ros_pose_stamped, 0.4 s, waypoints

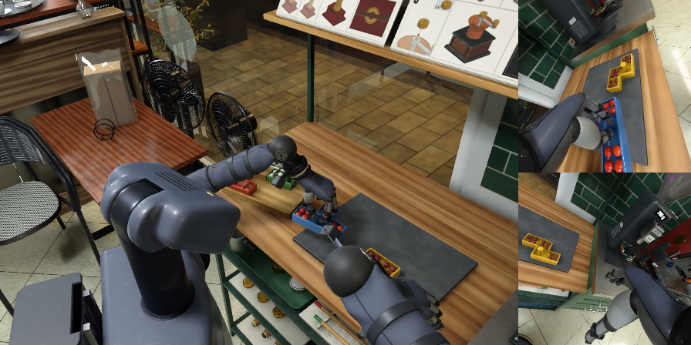R 405 -76 1090, 0 0 -100, 100 0 0, 96, tips 15 -12 123, 21 106 124, 4 106 125, -13 107 122, -28 104 102. L 464 359 943, -1 2 -100, -79 61 2, 7, tips 15 -36 124, 24 -55 126, 6 -59 125, -10 -43 56, -22 -42 51. Base. Camera 90 -434 1761, 21 77 -60, 95 -31 -7
right_pose: {position: {x: 0.4046, y: -0.0761, z: 1.0898}, orientation: {x: -0.707, y: -0.707, z: 0.000, w: 0.000}}
right_gripper: {position: 0.0960}
right_thumb: {thumb_x: 0.0149, thumb_y: -0.0120, thumb_z: 0.1231}
right_index: {index_x: 0.0211, index_y: 0.1057, index_z: 0.1242}
right_middle: {middle_x: 0.0039, middle_y: 0.1063, middle_z: 0.1253}
right_ring: {ring_x: -0.0125, ring_y: 0.1067, ring_z: 0.1216}
right_little: {little_x: -0.0282, little_y: 0.1044, little_z: 0.1022}
left_pose: {position: {x: 0.4643, y: 0.3590, z: 0.9434}, orientation: {x: -0.442, y: 0.897, z: 0.009, w: 0.002}}
left_gripper: {position: 0.0067}
left_thumb: {thumb_x: 0.0150, thumb_y: -0.0357, thumb_z: 0.1241}
left_index: {index_x: 0.0243, index_y: -0.0555, index_z: 0.1259}
left_middle: {middle_x: 0.0059, middle_y: -0.0593, middle_z: 0.1251}
left_ring: {ring_x: -0.0105, ring_y: -0.0427, ring_z: 0.0559}
left_little: {little_x: -0.0220, little_y: -0.0420, little_z: 0.0509}
base: {forward: 0.0000, left: 0.0000, turn_left: 0.000}

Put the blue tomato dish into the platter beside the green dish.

right_pose: {position: {x: 0.4042, y: -0.0758, z: 1.0895}, orientation: {x: -0.707, y: -0.707, z: 0.000, w: 0.000}}
left_pose: {position: {x: 0.4647, y: 0.4122, z: 0.9447}, orientation: {x: -0.630, y: 0.776, z: 0.021, w: 0.013}}
left_gripper: {position: 0.0000}
left_thumb: {thumb_x: 0.0168, thumb_y: -0.0511, thumb_z: 0.1181}
left_index: {index_x: 0.0221, index_y: -0.0478, index_z: 0.1225}
left_middle: {middle_x: 0.0057, middle_y: -0.0522, middle_z: 0.1216}
left_ring: {ring_x: -0.0107, ring_y: -0.0429, ring_z: 0.0555}
left_little: {little_x: -0.0216, little_y: -0.0421, little_z: 0.0510}
base: {forward: 0.0001, left: 0.0000, turn_left: 0.000}
